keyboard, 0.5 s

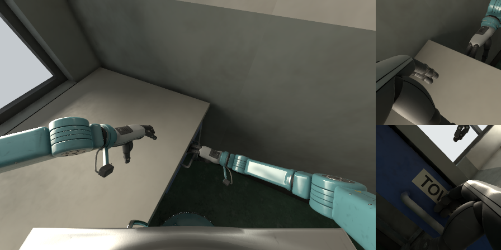R 30 660 284, -59 75 28, -68 -66 32, 54, tips 15 13 124, 21 81 125, 4 82 125. L -162 454 223, 0 100 0, -63 0 -78, 96, tips 15 12 123, 22 -105 124, 4 -106 125. Base. Head 0 55. Camera 1307, 0 82 57, 100 0 0

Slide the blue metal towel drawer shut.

R> d38 r33 s18 z5 middle 0 -4 1
